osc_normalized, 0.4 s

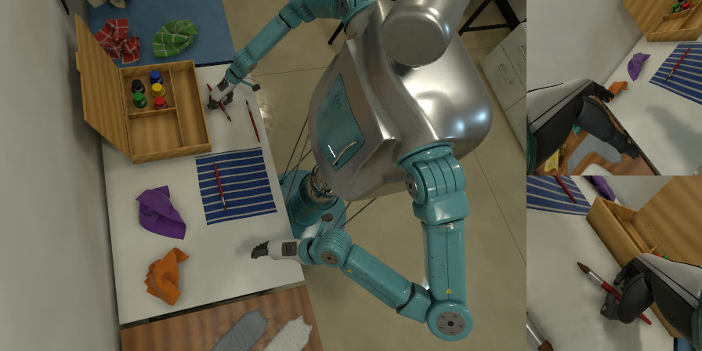R 357 -359 2, 0 0 -100, 95 31 0, 11, tips 18 28 106, 18 65 108, 6 44 74. L 328 271 243, -1 -1 -100, -97 25 1, 96, tips 15 12 123, 21 -106 124, 4 -106 125. Base. Camera 531 404 1275, -20 -33 -92, -96 23 12

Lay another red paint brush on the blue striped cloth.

[0.001, 0.002, -0.033, 0.000, 0.000, 0.015, 0.76, 0.000, 0.000, 0.000, 0.000, 0.000, 0.000, 0.000, 0.000, 0.000, 0.000, 0.000, 0.000, 0.000, 0.000, 0.000, -1.00, 0.000, 0.000, 0.000, 0.000, 0.000, 0.000, 0.000, 0.000, 0.000, 0.000, 0.000, 0.000]
